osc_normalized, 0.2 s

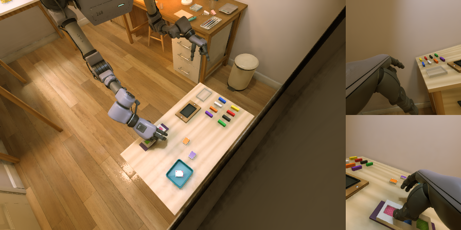R 680 -139 52, 14 41 -90, 96 18 23, 59, tips 15 10 125, 24 83 126, 5 84 125, -11 40 65, -27 38 59. L 448 320 112, 45 -17 -88, -85 -40 -35, 71, tips 15 12 123, 26 -105 124, 5 -44 74, -11 -40 66, -27 -38 60. Base. Camera 1016 -252 776, -45 27 -85, 59 81 -6

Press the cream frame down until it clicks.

[0.037, -0.023, -0.032, 0.009, -0.090, -0.010, -0.22, 0.000, 0.000, 0.000, 0.000, 0.000, 0.000, 0.000, -0.006, 0.000, 0.000, 0.000, 0.000, 0.000, 0.000, 0.000, 0.000, 0.000, 0.000, 0.000, 0.000, 0.000, -0.49, 0.000, 0.000, 0.000, 0.000, 0.000, 0.000, 0.000, 0.000, 0.000, 0.000, 0.000, 0.000, 0.000, 0.000, 0.000, 0.000, 0.000, 0.000]
